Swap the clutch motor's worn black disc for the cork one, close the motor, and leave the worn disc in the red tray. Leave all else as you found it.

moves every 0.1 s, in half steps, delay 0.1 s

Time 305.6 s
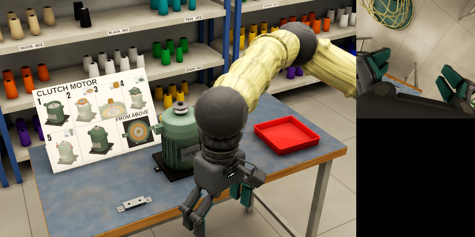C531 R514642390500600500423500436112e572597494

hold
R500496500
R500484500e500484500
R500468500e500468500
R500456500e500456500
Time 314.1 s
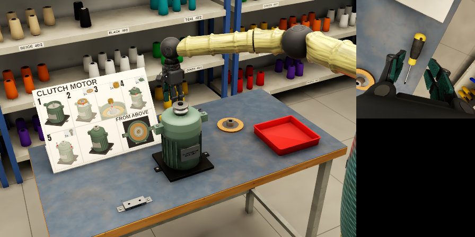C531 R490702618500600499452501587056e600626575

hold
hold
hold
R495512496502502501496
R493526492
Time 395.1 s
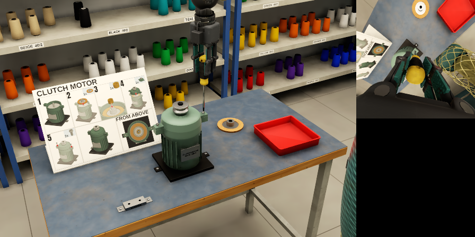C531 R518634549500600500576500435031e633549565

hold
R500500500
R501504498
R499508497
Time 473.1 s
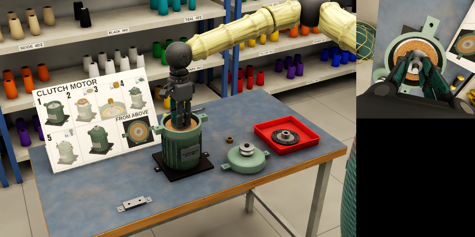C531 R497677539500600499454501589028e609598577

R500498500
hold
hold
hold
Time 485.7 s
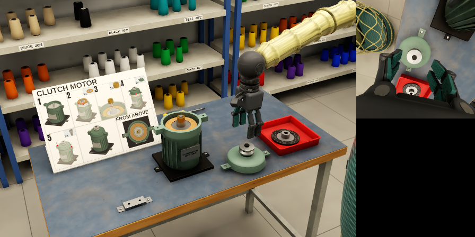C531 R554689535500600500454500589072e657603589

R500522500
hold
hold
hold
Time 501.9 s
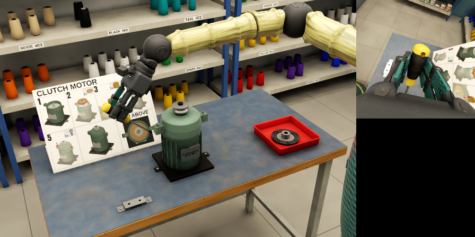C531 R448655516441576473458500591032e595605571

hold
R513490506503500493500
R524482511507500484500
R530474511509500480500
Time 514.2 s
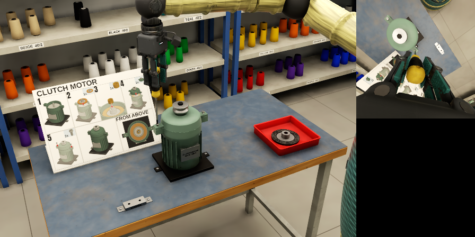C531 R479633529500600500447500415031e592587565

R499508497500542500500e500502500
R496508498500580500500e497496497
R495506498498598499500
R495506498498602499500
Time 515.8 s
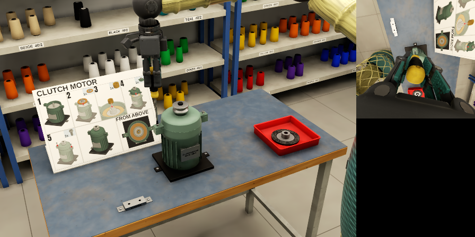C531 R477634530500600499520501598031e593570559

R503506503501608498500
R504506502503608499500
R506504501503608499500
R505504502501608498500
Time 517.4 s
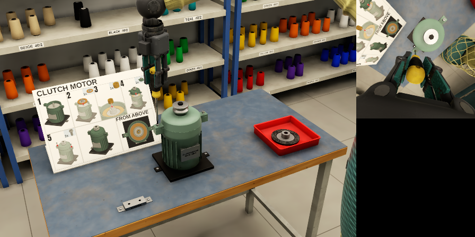C531 R479633531500600499577500436031e595551548

R498488499500428500500
R496498500500402500500
R496502505500394500500
R495500502500394500500
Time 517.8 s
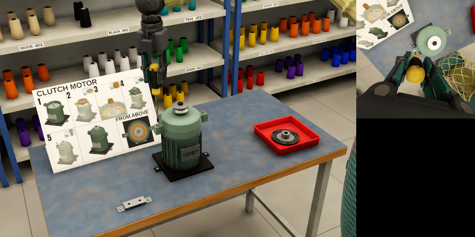C531 R478632531500600500599500485031e595557552

R496498498500394500500
R495500496500394500500
R495500498500394500500
R496500498500394500500
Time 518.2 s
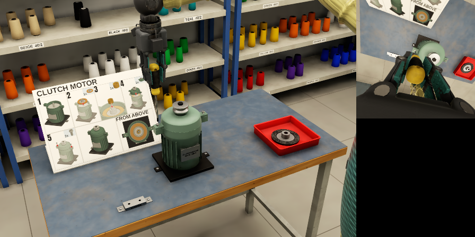C531 R477632531500600500580500560031e594565556

R497498497500394500500
R498500495500394500500e494538517
R498500495498392499500
R500502496498392499500
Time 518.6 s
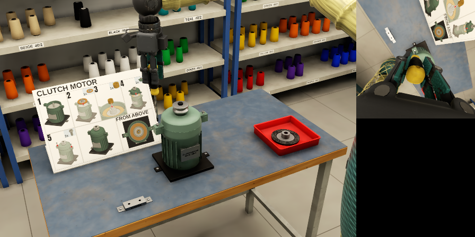C531 R477632530500600500512500599031e593572559

R500500496500394500500
R501498494500394500500
R501498494500394500500
R502502496500394500500
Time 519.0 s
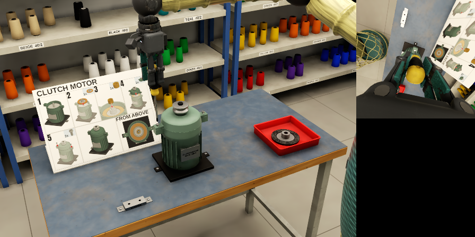C531 R477632529500600500430500571031e592578561

R504500495500394500500
R506500496500394500500
R505498498500394500500
R505498498498394499500
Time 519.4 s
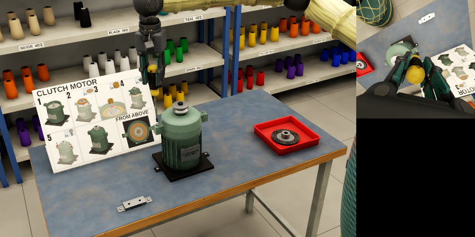C531 R478632529500600500400500509031e592582563

R503500499500396500500e499526508
R503500499500398500500
R504500500500398500500
R504500502500412500500
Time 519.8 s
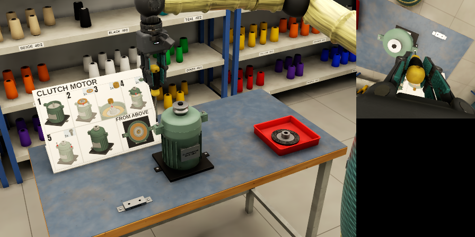C531 R479632529500600499423500437031e592587565

R502506501500450500500
R500508500500484500500
R499506497
hold
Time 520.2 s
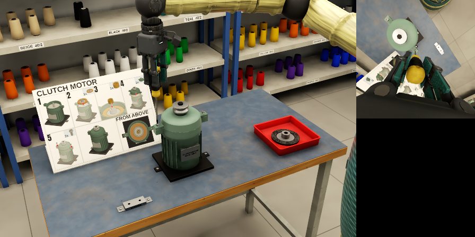C531 R479633529500600499447500415031e592589565

hold
hold
R502500501
hold
R502504501
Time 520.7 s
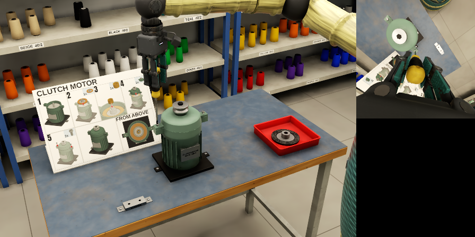C531 R479634529500600500447500415031e592589566

R500510500500506500500
R498508499500542500500
R497508497500580500500
R495506496501598498500e496490494
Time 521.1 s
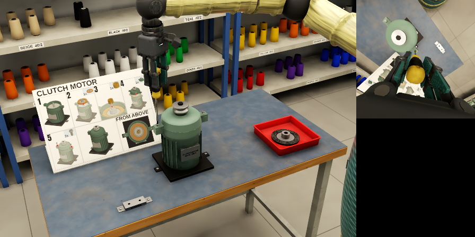C531 R479634529500600499430499429031e592587565

R495506498501602498500
R494506499500604500500
R496506500500606500500
R496506500500608500500
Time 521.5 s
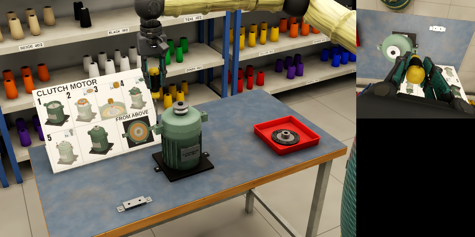C531 R478634529500600500400500497031e592583564

R495506502500608500500
R494506504500608500500
R496506505500608500500e499484493
R496506505501608498500
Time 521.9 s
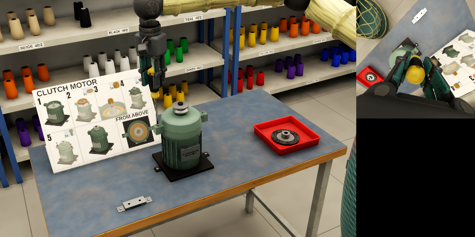C531 R477634529500600499428500570031e592579562

R498506505503608499500
R500506504502608501500
R500506504502608501500
R502506505501608498500
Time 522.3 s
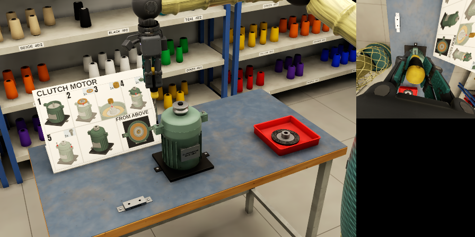C531 R477634530500600499500501600031e593573560

R502506505501608498500
R503506503503608499500e503474488
R503506503503608499500
R505506502503608499500
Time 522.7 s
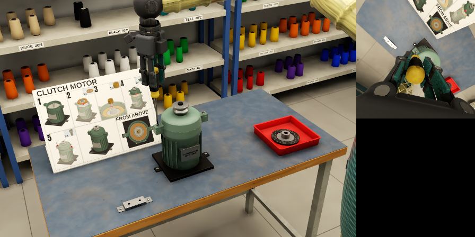C531 R477634531499600499572501569031e594567557

R505504502501608498500
R506504501501608498500
R504504500501608498500
R505504498502606496500
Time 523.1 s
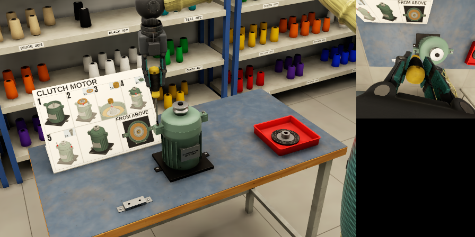C531 R478634531499600499600501496031e595559554

R505504498502606496500
R503504497501580498500
R503504499501536498500
hold
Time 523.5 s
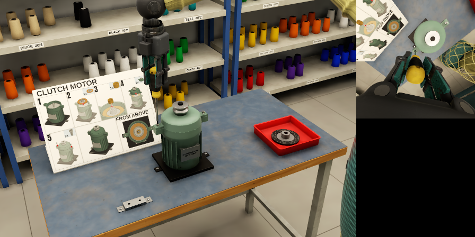C531 R479634531499600500577501436031e595553549

hold
hold
R501494498
R500484500501492498500
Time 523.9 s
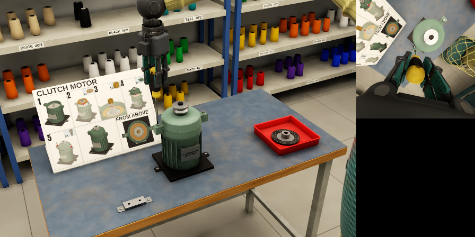C531 R479634531499600500577501436031e595553549

R497484501499456497500
R496492500498416499500e498538528
R495500502500396500500
R494500504499394502500
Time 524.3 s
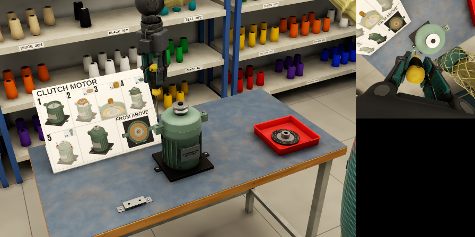C531 R479632531500600500596500473031e595558553

R495498498499394502500
R495498498500394500500
R495500498500394500500
R496502498500394500500
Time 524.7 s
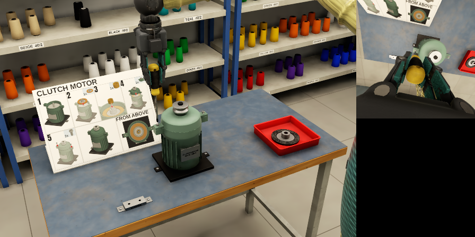C531 R477632531500600500587500550031e594566557

R497500497500392500500
R498498495500392500500
R496500494500394500500
R498500495500394500500
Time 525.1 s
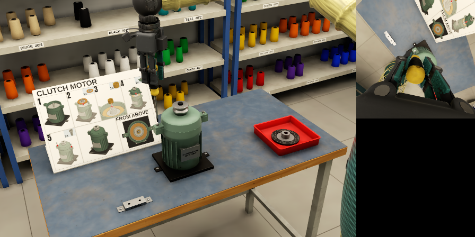C531 R477632530500600500524500597031e593572559

R500500496500394500500
R502500495500394500500
R502498495500394500500
R502500495500394500500e495532511
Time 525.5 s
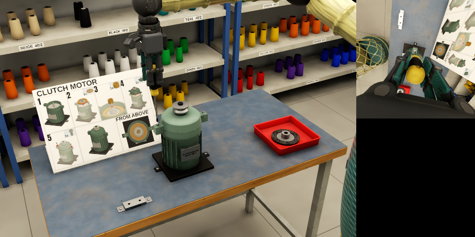C531 R477632529500600500447500585031e592577561

R504500495500394500500
R505500498500394500500
R505498498501392498500
R506498496501394498500
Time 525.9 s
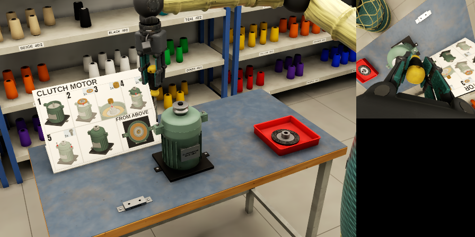C531 R478632529499600500402499521031e592583563

R505502498500396500500
R504500502498398499500
R505498502498398499500
R504498502500398500500
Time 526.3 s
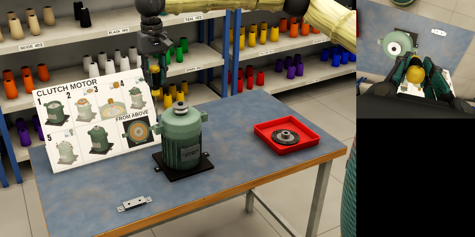C531 R479632529500600499416500446031e592587565

R502504501502424501500e499520506
R500508500500466500500
R500508500
hold
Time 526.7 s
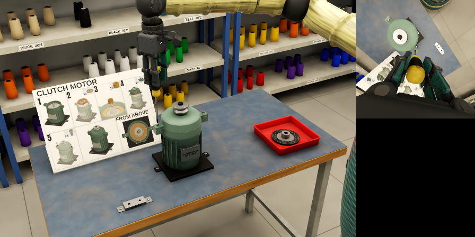C531 R479634530500600499447500415031e592590566

R501500498
hold
hold
R501504498
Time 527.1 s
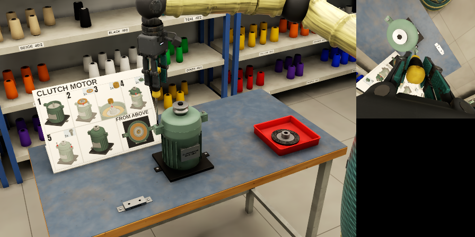C531 R479634529500600499447500415031e592590566

R501508498
R499510497500526500500
R497508497500566500500
R495506496501594498500
